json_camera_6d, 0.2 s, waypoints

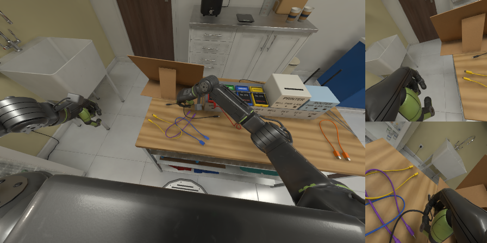R 10 -85 689, 3 41 91, -96 -24 14, 0, tips 18 38 107, 20 51 109, 6 45 63, -10 43 56, -22 42 51. L -331 -11 493, 24 47 85, 31 79 -53, 9, tips 18 -29 107, 18 -64 108, 6 -43 74, -10 -40 66, -21 -39 60. Base. Head 7 57. Camera 603, 0 -55 -84
{"right": {"position": [0.010, -0.085, 0.689], "rotation": [-0.278, 0.882, -0.382, -0.960, -0.242, 0.141], "gripper": 0.000, "thumb": [0.018, 0.038, 0.107], "index": [0.020, 0.051, 0.109], "middle": [0.006, 0.045, 0.063], "ring": [-0.010, 0.043, 0.056], "little": [-0.022, 0.042, 0.051]}, "left": {"position": [-0.331, -0.011, 0.493], "rotation": [0.919, -0.392, -0.039, 0.314, 0.791, -0.525], "gripper": 0.009, "thumb": [0.018, -0.029, 0.107], "index": [0.018, -0.064, 0.108], "middle": [0.006, -0.043, 0.074], "ring": [-0.010, -0.040, 0.066], "little": [-0.021, -0.039, 0.060]}, "base": [0.000, 0.000, 0.000], "head": [0.122, 0.991]}

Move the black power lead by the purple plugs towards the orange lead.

{"right": {"position": [0.010, -0.071, 0.711], "rotation": [-0.278, 0.882, -0.382, -0.960, -0.242, 0.141], "gripper": 0.000, "thumb": [0.019, 0.048, 0.101], "index": [0.021, 0.041, 0.102], "middle": [0.006, 0.044, 0.063], "ring": [-0.010, 0.043, 0.056], "little": [-0.021, 0.041, 0.052]}, "left": {"position": [-0.330, -0.011, 0.492], "rotation": [0.918, -0.395, -0.040, 0.317, 0.790, -0.524], "gripper": 0.009, "thumb": [0.018, -0.029, 0.106], "index": [0.018, -0.064, 0.108], "middle": [0.007, -0.043, 0.074], "ring": [-0.010, -0.040, 0.066], "little": [-0.021, -0.039, 0.059]}, "base": [0.000, 0.000, 0.000], "head": [0.122, 0.991]}
